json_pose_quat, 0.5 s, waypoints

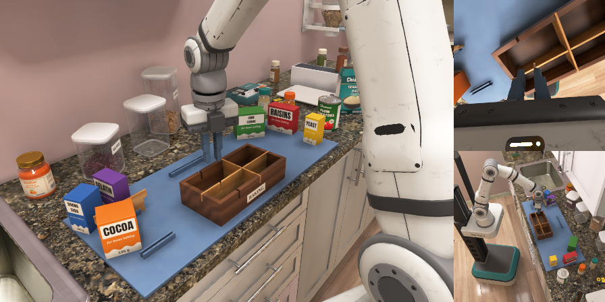R 518 80 136, 0 -1 -100, 0 -100 1, 14. Camera -93 297 503, 81 -33 -48, -39 -92 -2
{"arm": {"position": [0.518, 0.080, 0.136], "rotation": [0.003, 1.000, 0.000, 0.002], "gripper": 0.014}}

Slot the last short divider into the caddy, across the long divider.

{"arm": {"position": [0.520, 0.205, 0.145], "rotation": [0.000, 0.952, -0.305, 0.000]}}
